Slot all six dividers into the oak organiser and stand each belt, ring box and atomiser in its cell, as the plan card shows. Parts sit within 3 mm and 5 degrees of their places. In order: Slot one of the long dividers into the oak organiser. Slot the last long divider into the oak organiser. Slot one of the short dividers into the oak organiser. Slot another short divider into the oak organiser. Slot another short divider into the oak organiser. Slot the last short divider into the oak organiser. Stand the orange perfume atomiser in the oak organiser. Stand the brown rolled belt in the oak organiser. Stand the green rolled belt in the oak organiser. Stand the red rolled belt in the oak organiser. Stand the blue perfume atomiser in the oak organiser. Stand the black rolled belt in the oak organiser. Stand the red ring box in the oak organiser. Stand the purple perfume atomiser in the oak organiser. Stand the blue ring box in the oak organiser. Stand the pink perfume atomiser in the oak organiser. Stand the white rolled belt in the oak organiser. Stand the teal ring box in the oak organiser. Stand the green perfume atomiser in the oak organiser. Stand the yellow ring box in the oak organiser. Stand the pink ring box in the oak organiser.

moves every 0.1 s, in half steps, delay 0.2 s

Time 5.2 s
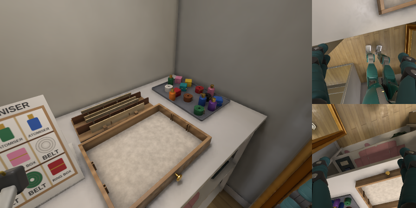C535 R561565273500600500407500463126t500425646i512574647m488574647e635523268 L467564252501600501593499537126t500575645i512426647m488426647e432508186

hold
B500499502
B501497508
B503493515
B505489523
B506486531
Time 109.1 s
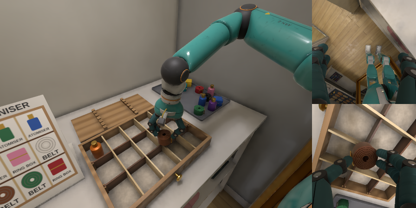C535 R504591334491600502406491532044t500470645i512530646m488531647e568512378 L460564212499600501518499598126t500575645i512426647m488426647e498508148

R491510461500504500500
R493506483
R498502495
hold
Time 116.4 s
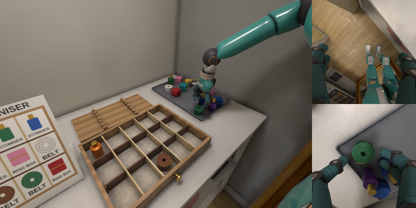C535 R551601395499600508482492598060t500461645i512538647m488538647e613503373 L460563212499600501518499598126t500575645i512426647m488426647e498507148

hold
R500500500
Rt500504500i500496500m500496500
Rt500505500i500495500m500495500
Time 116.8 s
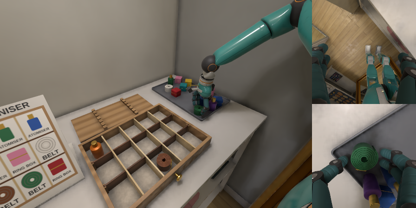C535 R551608395499600508482492598060t500461645i512538647m488538647e610504375 L460563212499600501518499598126t500575645i512426647m488426647e498507148

Rt500505500i500495500m500495500
Rt500505500i500495500m500495500
Rt500500499i500495500m500499500
Rt500502500i500498500m500498500
Rt500506499i500497499m500496499
Rt500510499i500495499m500493499
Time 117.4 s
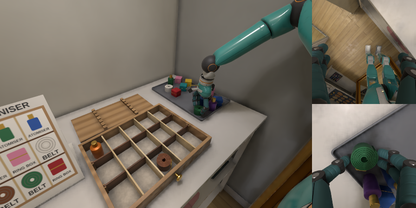C535 R551608395499600508482492598052t500464645i512532647m488533647e610504375 L460563212499600501518499598126t500575645i512426647m488426647e498507148

Rt500510498i500494498
Rt500510498i500493499m500492499
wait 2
R499476497
R494450490
R484434471
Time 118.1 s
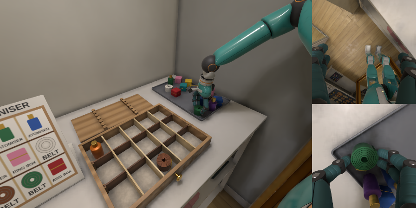C535 R551608395499600508482492598049t500466645i512532647m488533647e610504375 L460563212499600501518499598126t500575645i512426647m488426647e498507148

R473432449
R459452428e502504501
R450476412
R445492404500498500500
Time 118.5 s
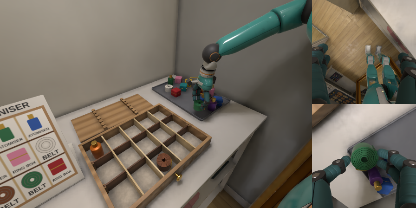C535 R548596389498600508482492598049t500466645i512532647m488533647e615502372 L460563212499600501518499598126t500575645i512426647m488426647e498507148

R442498401
R442500401
R444500402
R444500402
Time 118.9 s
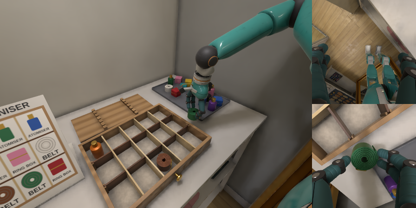C535 R535593367498600509482491598049t500466645i512532647m488533647e606504376 L460563212499600501518499598126t500575645i512426647m488426647e498507148

R444500402498498499500
R448500406e400520505
R453502415e401512494
R465506438e423508490
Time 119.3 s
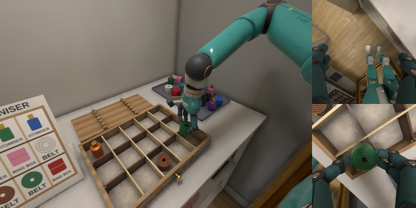C535 R525593348498600509481491598049t500466645i512532647m488533647e587509379 L460563212499600501518499598126t500575645i512426647m488426647e498507148

R477510463e453512495
R491508484e479510498
hold
R500498500499498502500
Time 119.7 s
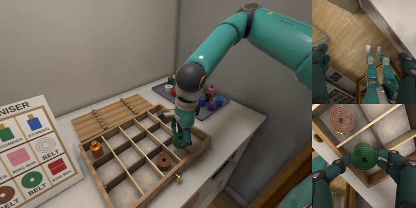C535 R517594333498600508481492598049t500466645i512532647m488533647e570511378 L460564212500600501518499598126t500575645i512426647m488426647e498507148

hold
R500500500500500500500
R500500500
R500504500
R502520501
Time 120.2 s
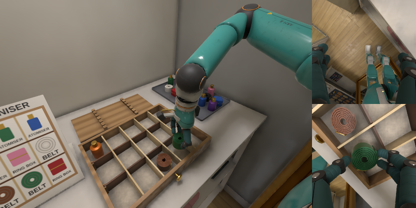C535 R517594333498600508480492598049t500466645i512532647m488533647e570512378 L460563212499600501518499598126t500575645i512426647m488426647e499507148

R502536501501500498500
R500548500
R500552500
R499540502
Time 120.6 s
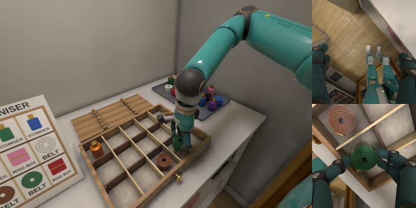C535 R517598333498600508480491598049t500466645i512532647m488533647e569514378 L460563212499600501518499598126t500575645i512426647m488426647e499507148

R500524500t500507499i500494499m500494499
R500510500t500502500i500498500m500498500
Rt500499500i500501500m500501500
Rt500498500i500503500m500502500
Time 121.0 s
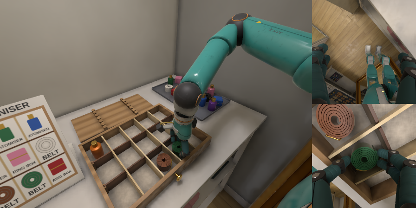C535 R517607333499600508480491598049t500466645i512532647m488533647e566518378 L460563212499600501518499598126t500575645i512426647m488426647e499507148

Rm500502500
hold
R500500500
R500498500i500504500
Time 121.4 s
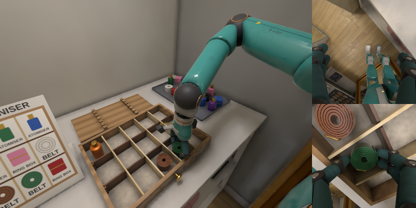C535 R517607333498600508480491598052t500464646i512532647m488534647e566518378 L460563212499600501518499598126t500575645i512426647m488426647e499507148

R500496500
R500492500i500504500
R500490500
hold
Ri500499500m500501500
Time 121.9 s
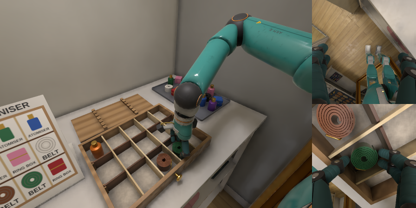C535 R517606333498600509480491598054t500464646i512535647m488535647e566518378 L460563212499600501518499598126t500575645i512426647m488426647e499507148

hold
hold
hold
R501476503
R504454509t500497500i500503500m500503500
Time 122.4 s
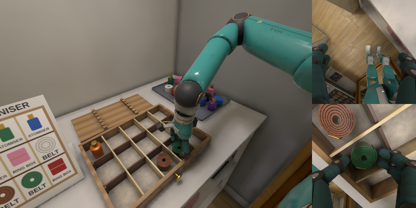C535 R517605333499600508480491598055t500464646i512536647m488535647e566517378 L460563212499600501518499598126t500575645i512426647m488426647e499507148

R513442527
R522444548
R532460572i500501500
R538482589
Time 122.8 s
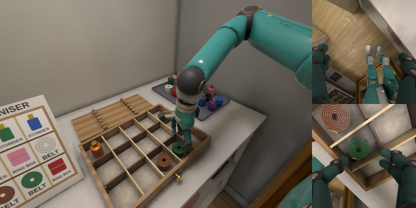C535 R518597336498600509480491598058t500462646i512537647m488537647e572513379 L460563212499600501518499598126t500575645i512426647m488426647e499507148

R543496598
R543500601
R543500601500502500500
R543500598
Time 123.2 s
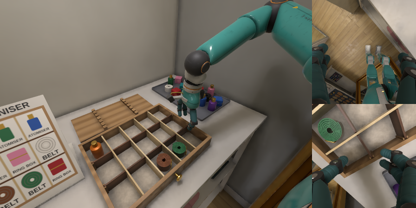C535 R527592357499600508480492598060t500461646i512538647m488538647e591508379 L460563212499600501518499598126t500575645i512426647m488426647e499507148

R543500598
R542500600502500501500e548494487
R542498600
R543500598
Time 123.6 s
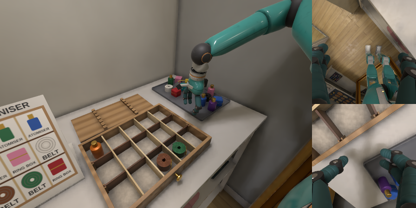C535 R536592378499600508481492598060t500461646i512538647m488538647e605504376 L460563212499600501518499598126t500575645i512426647m488426647e499507148

R544502599
R542500600
R542498600
R543500598
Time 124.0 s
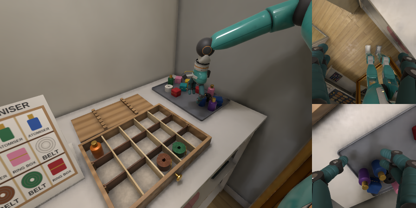C535 R545592400498600508481492598060t500461646i512538647m488538647e611503374 L460563212499600501518499598126t500575645i512426647m488426647e499507148

R543500598
R541500597
R542500600
R541500597500502500500
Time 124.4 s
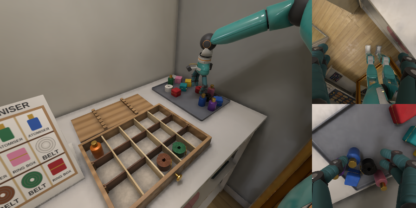C535 R554592421498600507481492598060t500461646i512538647m488538647e611503374 L460563212499600501518499598126t500575645i512426647m488426647e499507148

R541500593
R537502583
R526506562
R516510538
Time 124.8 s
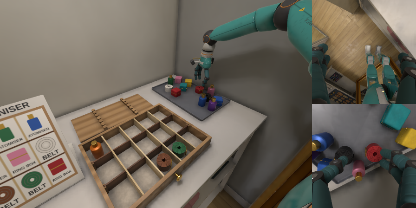C535 R562592441498600506482493598060t500461646i512538647m488538647e603507377 L460563212499600501518499598126t500575645i512426647m488426647e499507148

R507506517503500499500
R503502506
hold
hold
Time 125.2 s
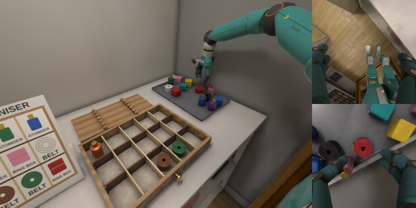C535 R565594448498600507482493598060t500461646i512538647m488538647e596511379 L460563212499600501518499598126t500575645i512426647m488426647e499507148

R499518502
R498538504
R498550504
R500552500
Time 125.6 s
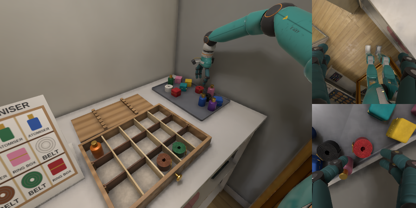C535 R565595448498600507482492598060t500461646i512538647m488538647e596511380 L460563212499600501518499598126t500575645i512426647m488426647e499507148

R500548500
R500540500
R500524500
hold
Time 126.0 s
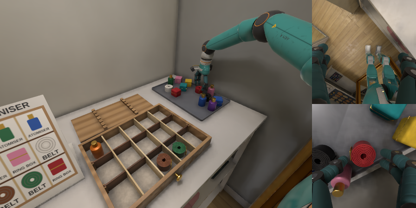C535 R565607449498600507482493598060t500461646i512538647m488538647e592516381 L460563212499600501518499598126t500575645i512426647m488426647e499507148

hold
Rt500504500i500496500m500496500
Rt500505500i500495500m500495500
Rt500505500i500495500m500495500
Rt500505500i500495500m500495500
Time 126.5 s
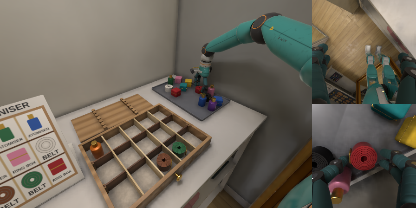C535 R565609449498600507482493598057t500463646i512536647m488536647e591517381 L460563212499600501518499598126t500575645i512426647m488426647e499507148

Rt500501500i500495500m500494500
Rt500502500i500499500m500498500
Rt500506499i500497499m500496499
Rt500510498i500495499m500495498
Rt500510498i500494499m500494498
Rt500510498i500493499m500492499
Rm500492499
hold
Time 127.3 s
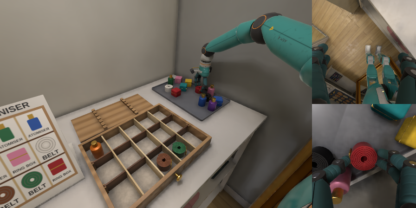C535 R565609449498600507482492598049t500466645i512533647m488532647e591517381 L460563212499600501518499598126t500575645i512426647m488426647e499507148

hold
R497476496
R495452493
R483436477
R468434458
R449450438
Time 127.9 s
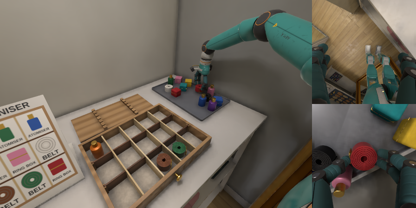C535 R564604448498600507482492598049t500466645i512533647m488532647e593514381 L460563212499600501518499598126t500575645i512426647m488426647e499507148

R438472426
R431490417
R430498415
R430500415
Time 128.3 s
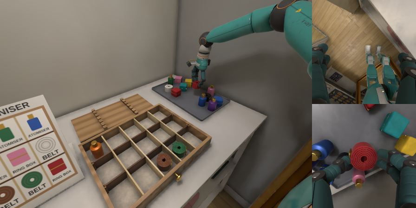C535 R555593436498600508482492598049t500466645i512533647m488532647e601507378 L460563212499600501518499598126t500575645i512426647m488426647e499507148

R432500416
R430500415
R430500415
R430500415
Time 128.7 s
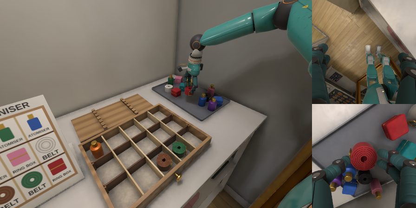C535 R540593418499600508482491598049t500466645i512532647m488532647e602506377 L460563212499600501518499598126t500575645i512426647m488426647e499507148

R430500415499498502500
R430500415
R429500416e446504503
R430500415498500499500e437502503
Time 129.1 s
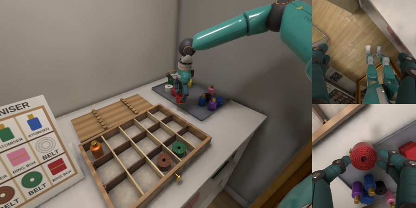C535 R525593399498600508482491598049t500466645i512532647m488532647e595508379 L460563212499600501518499598126t500575645i512426647m488426647e499507148

R426496410
R429498412
R432500416
R429500416
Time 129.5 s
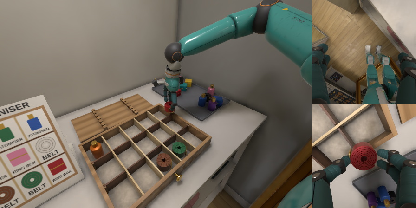C535 R510593381498600508481491598049t500466645i512532647m488532647e583509379 L460563212499600501518499598126t500575645i512426647m488426647e499507148

R431500417
R430500415
R431500413e414504470
R432500416e415502463
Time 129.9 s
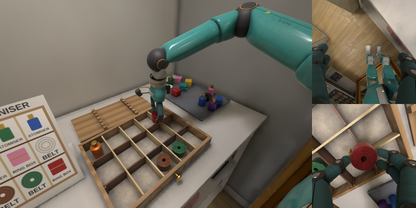C535 R496593363498600508481492598049t500466645i512532647m488532647e566511377 L460563212499600501518499598126t500575645i512426647m488426647e499507148

R430498415499498502500
R431500417
R429500416
R430500415500500500500
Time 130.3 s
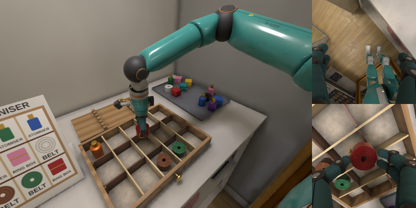C535 R481593344498600508481492598049t500466645i512532647m488532647e548512369 L460563212499600501518499598126t500575645i512426647m488426647e499507148

R432500416e424508434
R434498419
R441500427
R458506448
